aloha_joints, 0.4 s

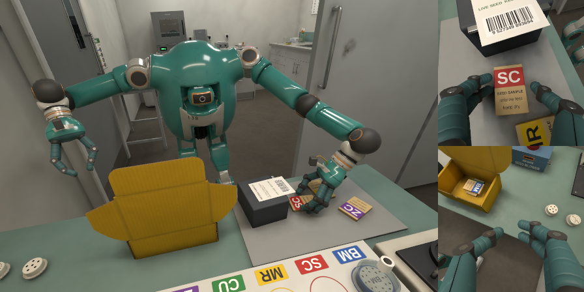R joints 11 76 26 121 82 -75 94, 463 -393 177, 52 23 -82, 42 -91 1, 23, tips 0 -21 145, 12 19 147, -12 19 147. L joints 69 45 -22 55 86 -93 -6, 598 236 28, -7 -57 -82, -96 26 -10, 64, tips 0 41 145, 12 -39 147, -12 -39 147. Torso joints 417. Base. Camera 1003 -90 504, -85 15 -51, 21 98 -5
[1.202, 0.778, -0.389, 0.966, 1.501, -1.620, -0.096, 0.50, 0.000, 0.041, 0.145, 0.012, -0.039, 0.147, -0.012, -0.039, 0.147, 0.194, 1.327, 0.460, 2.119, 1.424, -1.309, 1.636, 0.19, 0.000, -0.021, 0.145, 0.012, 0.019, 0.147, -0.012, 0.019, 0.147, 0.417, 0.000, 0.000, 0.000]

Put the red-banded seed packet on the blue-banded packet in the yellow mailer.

[1.200, 0.772, -0.393, 0.960, 1.492, -1.607, -0.105, 0.34, 0.000, 0.032, 0.145, 0.012, -0.032, 0.146, -0.012, -0.032, 0.146, 0.200, 1.331, 0.456, 2.116, 1.426, -1.309, 1.638, 0.19, 0.000, -0.021, 0.145, 0.012, 0.020, 0.147, -0.012, 0.020, 0.147, 0.416, 0.000, 0.000, 0.000]
